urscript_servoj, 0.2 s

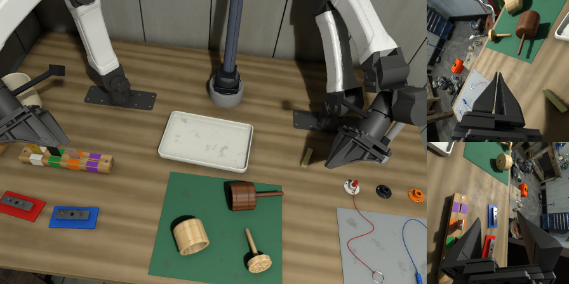R joints -39 3 115 66 35 16, 327 -330 150, 49 66 -57, 61 21 77, 75. L joints -25 -48 156 33 48 88, 287 244 132, 71 -41 -57, -70 -30 -65, 4. Camera 704 7 741, -58 -3 -81, -11 99 5
servoj([-0.6891, 0.0527, 2.0008, 1.1603, 0.6073, 0.2801]) # right
rq_move(0) # right
servoj([-0.4363, -0.8436, 2.7195, 0.5756, 0.8357, 1.5427]) # left
rq_move(242) # left

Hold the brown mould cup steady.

servoj([-0.4775, -0.0308, 1.9896, 1.1412, 0.6429, 0.1686]) # right
servoj([-0.3622, -0.7110, 2.6368, 0.5882, 0.8540, 1.2137]) # left
